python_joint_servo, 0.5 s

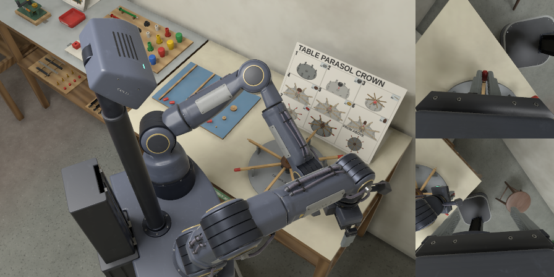R joints 1 8 6 100 -21 75 19, 404 -263 331, 0 0 -100, -15 -99 0, 110. L joints -11 71 36 90 -64 59 -25, 425 -84 64, 0 -1 -100, -97 25 0, 12. Torso joints 589. Base. Camera 3 -648 1364, 15 59 -80, 94 -34 -8
right.servo_j([0.022, 0.132, 0.101, 1.743, -0.372, 1.312, 0.336])
right.gripper.move(0.110)
left.servo_j([-0.187, 1.237, 0.625, 1.564, -1.124, 1.036, -0.443])
left.gripper.move(0.012)
torso.move(0.589)
base.move(0.000, 0.000, 0.000)

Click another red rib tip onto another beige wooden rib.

right.servo_j([0.020, 0.133, 0.102, 1.742, -0.373, 1.313, 0.339])
left.servo_j([-0.168, 1.222, 0.619, 1.579, -1.126, 1.035, -0.453])
left.gripper.move(0.000)
